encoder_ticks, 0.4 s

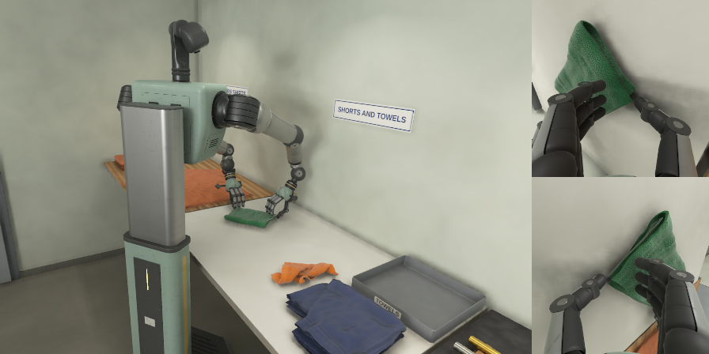R joints 72 19 -119 39 -70 44 -31, 508 -224 33, -43 33 -84, -66 52 55, 42, tips 0 -30 145, 23 29 146, 0 29 146, -23 29 147. L joints 66 6 -103 43 -63 30 -2, 505 -12 34, -37 -45 -81, 52 62 -58, 41, tips 0 30 145, 23 -29 147, 0 -28 146, -23 -29 147. Torso joints 864. Base. Camera -1009 -755 722, 89 35 -30, 37 -93 5
2863,2265,691,2494,1251,2544,1698,42,0,-30,145,23,29,146,0,29,146,-23,29,147,2803,2113,882,2538,1326,2389,2028,41,0,30,145,23,-29,147,0,-28,146,-23,-29,147,864,0,0,2048

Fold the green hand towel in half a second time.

2862,2236,637,2453,1252,2619,1685,42,0,-31,145,23,29,147,0,30,147,-23,30,147,2799,2083,848,2462,1322,2486,1992,44,0,33,146,23,-29,147,0,-28,146,-23,-29,147,863,0,0,2048
